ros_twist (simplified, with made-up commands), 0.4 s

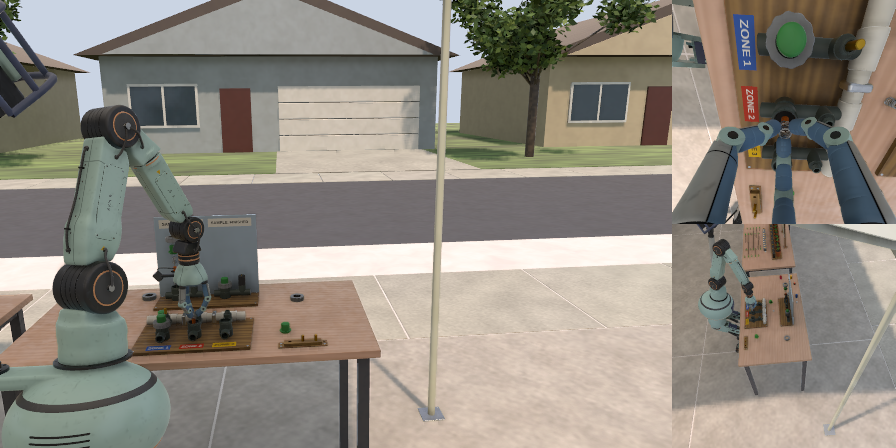R 245 -166 91, 0 0 -100, 90 -44 0, 12, tips 0 -13 147, 13 8 147, -12 7 147. Base. Camera -1206 -464 685, 97 -8 -23, -9 -100 -1

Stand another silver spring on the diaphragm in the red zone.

twist: {linear: {x: 0.000, y: -0.001, z: -0.033}, angular: {x: 0.00, y: 0.00, z: 0.00}}
gripper: {position: 0.000}
thumb: {thumb_x: 0.000, thumb_y: 0.000, thumb_z: 0.000}
index: {index_x: 0.000, index_y: -0.003, index_z: -0.001}
middle: {middle_x: -0.001, middle_y: 0.004, middle_z: 0.001}
cmd_vel: {linear: {x: 0.000, y: 0.000}, angular: {z: 0.000}}
